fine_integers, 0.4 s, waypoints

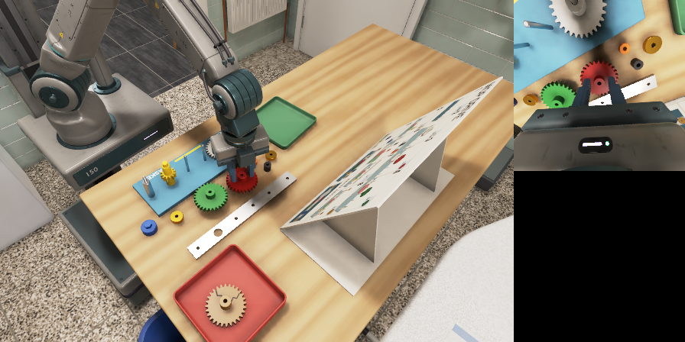R 559 140 42, 0 2 -100, 45 89 2, 32. Base. Camera 885 -177 617, -41 47 -78, 74 68 1
55914,14028,4199,-7212,-30560,-269,3169,0,0,0

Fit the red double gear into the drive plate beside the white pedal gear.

55789,14077,3726,-7201,-30563,-288,3169,-6,4,-1
